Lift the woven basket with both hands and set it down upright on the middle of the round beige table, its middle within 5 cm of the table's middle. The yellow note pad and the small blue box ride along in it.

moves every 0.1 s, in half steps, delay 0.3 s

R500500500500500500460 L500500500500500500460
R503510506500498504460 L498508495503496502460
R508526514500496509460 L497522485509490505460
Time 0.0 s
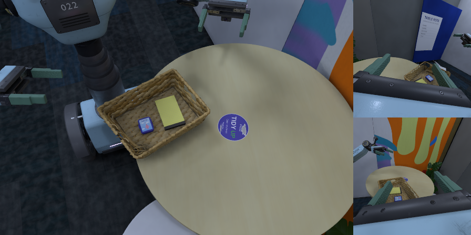C560 R425631346600507501504460408110e335687372 L530641400472507404404507528110e510681501

R511544522498494515460 L503536474516482509460
R514556528498492520466 L515548465519478511469
R516560529499490522500 L520554461520476514500
R517562530499490522500 L518558460520476514500
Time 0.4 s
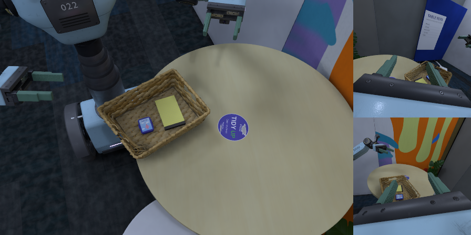C560 R427636348599513504509460409066e334687372 L531645397479513403402502521063e510679503

R512552527498492520500 L511550465519478511500
R509540521500494516500 L506536473514484508500e516496488
R507532516500494512500 L506530478512486507500e497534464
R507530516500494512500 L510528483511486504500e461592414
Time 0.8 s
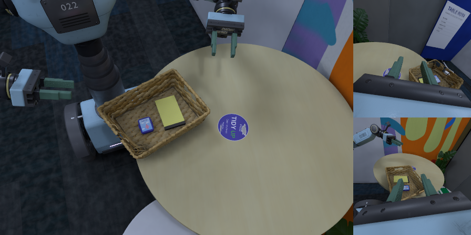C560 R430649355595529510521461410046e332687373 L534657389494526404400491504046e514674505

R508536518499494513500 L507532476513484505500e426630355
R511548525499494518500 L499544465517478510500e407622314
R514558528499492522500 L491550458521474512500e406584321
R515560531499490522500 L486552460523474513500e413546350
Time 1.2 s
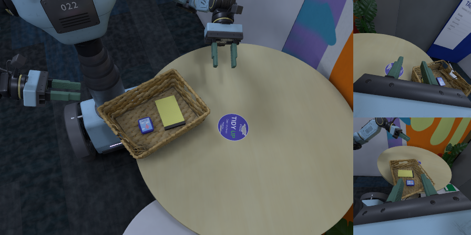C560 R432656359591538514529464411046e332687373 L536664384503535406401486492046e507692486

R515560531499490522500 L480550466523474513500e417522379
R513560530499490522500 L475548472523474513500e416510400
R513560530499490522500 L471544479523474513500e416500416
R513560530499490522500 L467540486523474513500e416494429
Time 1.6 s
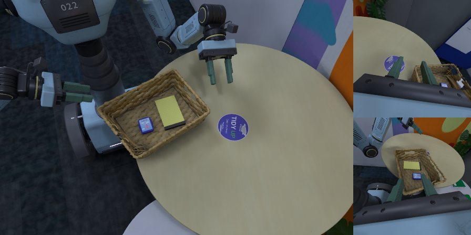C560 R435669366583553520541469414046e334687372 L532675375515550415406479471046e487704453

R512552527498492520500 L466534495521476512500e425490446
R508544523497494517500 L472526500517482510500e438490463
R505530516499496511500 L482518504510488506500e460492477
R503512506500498504500 L492508502e483496490
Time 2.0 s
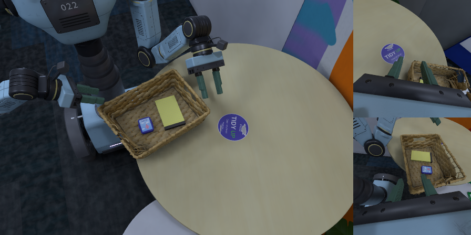C560 R438682372572565525551475418046e338688372 L524683372524565428416477451046e469703437

L497502501502498501500
hold
hold
R510528499 L498530492
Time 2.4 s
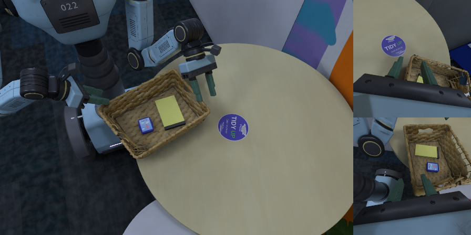C560 R439686374568569526554477419046e340689372 L521686372526569432419477446046e463702434

R520552497 L497556485
R520548497 L496552486
R513528498 L497530494
R505512498 L498514496
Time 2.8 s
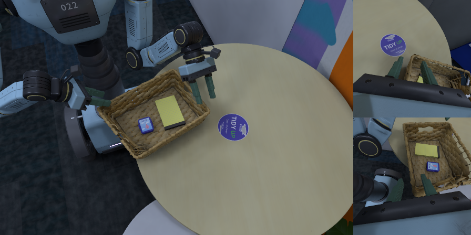C560 R441691374568569526554477419046e340690374 L521692370526569432419477446046e459703437

R500504500
hold
R500500500500500500460 L501500503500500500460
R500500500500500500460 L501500503500500500460
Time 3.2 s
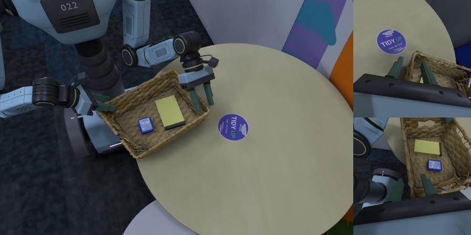C560 R442695374568569526554477419046e340691375 L521696369526569432419477446046e457703439

R500500500500500500460 L500500500501500498460
L501500498501500498469
hold
hold
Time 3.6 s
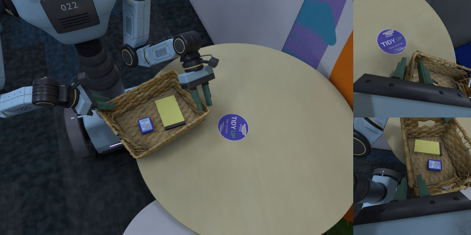C560 R442695374568569526554477419012e340691375 L521696369526569432419478446016e457703439

hold
hold
R500496500 L500496500498502503500e506496506
R500482500e502486505 L500482500e506484506
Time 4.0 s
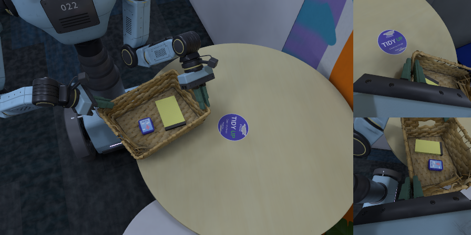C560 R442695374567569526554478419008e340691375 L521696369528569433419479445008e457703439

R500464500e502470505 L498464499e504468500
R500452500e500458500 L498452499e506458494
R500448500e499456497 L497446501e505456491
R500452500e500458500 L499450502e504458493
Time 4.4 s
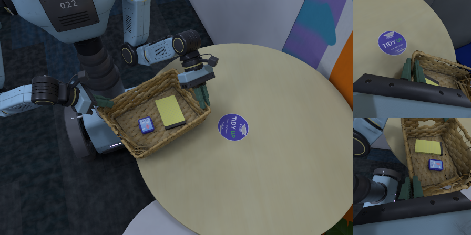C560 R443691374567570526554478419008e341688376 L521692369528569433419479445008e457699440

R500462500e498460503 L497460501497502505500e500458500
R500478500e494470506 L498478499e497468505
L498492499499504506500
hold
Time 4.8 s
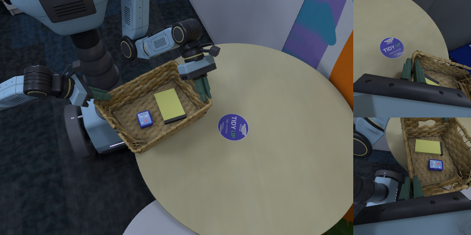C560 R443681374567569526554477419008e341678375 L521682369528569433419479445008e457690439

hold
hold
hold
Re491490488
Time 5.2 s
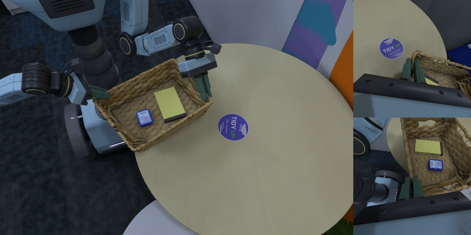C560 R443681374567569526554477419008e341676376 L521681369526569433419478446008e457688440

Re478470467
Re469454453
Re469446448
Re473442450
Re478442453
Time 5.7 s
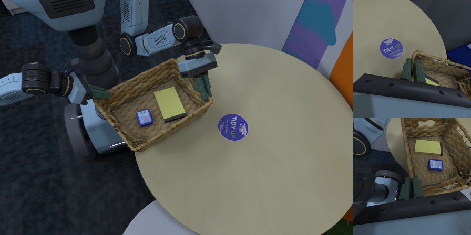C560 R443680374567569525554477419008e337671370 L521681369526569433419478446008e458688440

Re483442456
R499498502503498499500e486440460
R499498502e489440462
Re493440464
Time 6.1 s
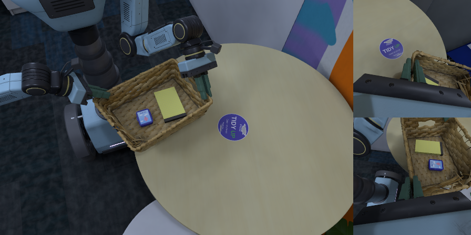C560 R443680374568569525554477419008e332659359 L521681369526569433419478445008e458688440

R511500501e511454469 L510498499
R537498500501500498500e538482478 L536498497
R564500500 L564498497
R586500498500500500500 L586498498e557492461
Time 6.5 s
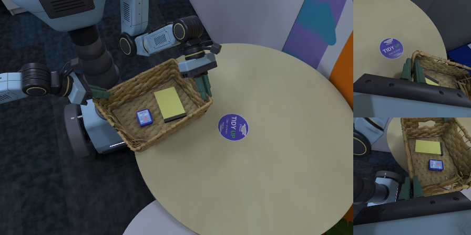C560 R443680374568569526554477419008e332647352 L521681369526569433419478446008e459688439

R595500499 L596498497e554482445
R598500498 L599496496499502502500e556478442
R598500498 L599496499499502502500e558474441
R597500500503502499500 L599496499e567474455
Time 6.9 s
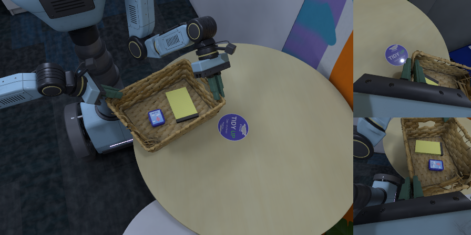C560 R458680374568569525553477419008e349648349 L536681368525569432419477446008e471687431

R597500500 L598498498
R596498497 L599496499498502503500
R596498497500502500500 L600496497
R596502497 L600498497
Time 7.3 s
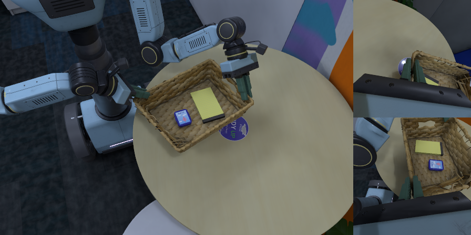C560 R480680374568569525553477418008e371649350 L558681367524569432418477447008e486681422

R596510497 L598506498499502502500
R593520498500502500500 L597518500
R583534496 L586530498
R566546496 L569542500e549476519
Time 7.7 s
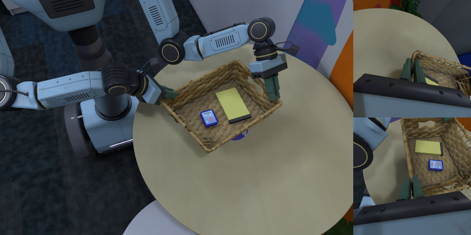C560 R501681373568569525552477418008e392646356 L579682366523569432418477448008e503674421

R546550496 L548548500
R523544499 L527542501499502502500
R507534499 L511530501
R499524497 L501518503
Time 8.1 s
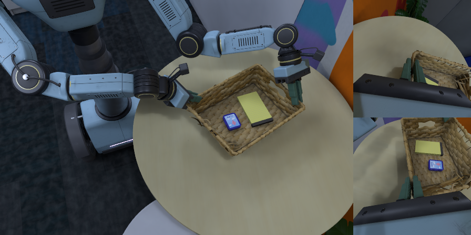C560 R518689373569569524552477418008e407646368 L596690366523569432417477449008e514668424

R497516498502502501500 L499510502
L499506502
hold
hold
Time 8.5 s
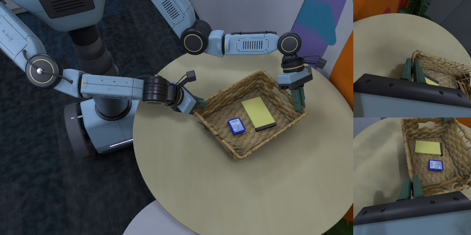C560 R521695373569568524552477418008e409647371 L598695366524569431417477449008e515668424

R497504498498502503526 L499504502498500499525
hold
L499504502
hold
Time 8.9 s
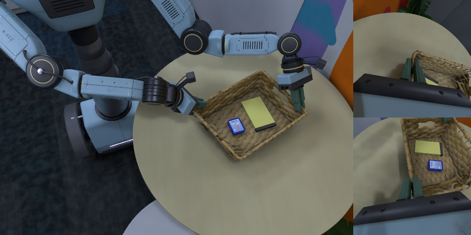C560 R521695374569568524552477417009e409647371 L598696366524569432417478448009e515668424

R498498499500500500512 L497500501500500500512
R492478502 L501478507
R484452505500500500514e477480464 L501452514500500500514
R462430502 L493428533
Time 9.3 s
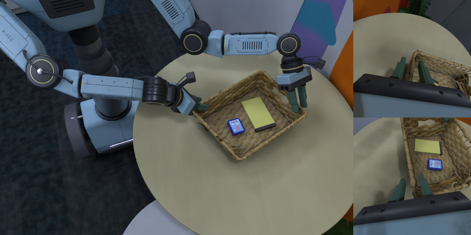C560 R520695373568569523551477417046e409647371 L598696366524569431417478448046e515668425

R444420498 L483418550
R437422497 L478420554
R445430499 L480432548
R468458500 L488460530
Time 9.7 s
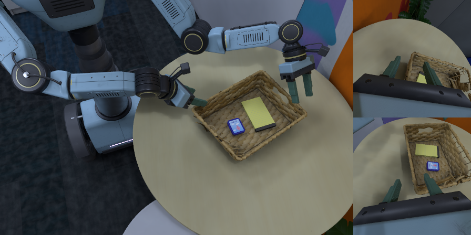C560 R513682373569569523551477417060e400642360 L597682373524569432417478448060e515668425

R488486500
hold
hold
hold
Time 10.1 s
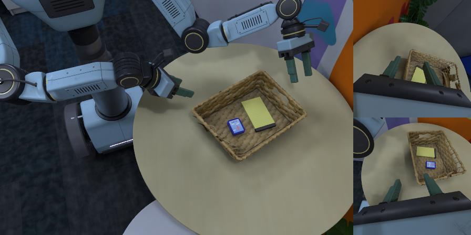C560 R505672373569569523551477417060e393639354 L595672380524569431417478448060e516668426

hold
hold
hold
hold
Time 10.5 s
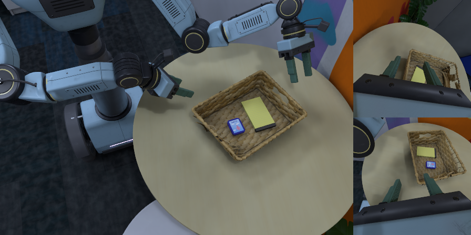C560 R505672373569569523551477417060e393639354 L595673379524569431417478448060e516668426

hold
hold
hold
hold
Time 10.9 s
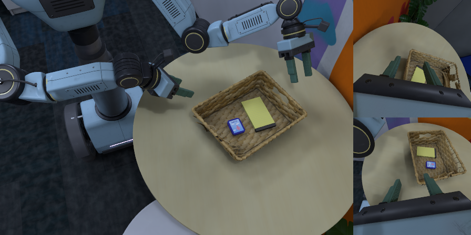C560 R505672373569569523551477417060e393639354 L595673379524569431417478448060e516668426

done
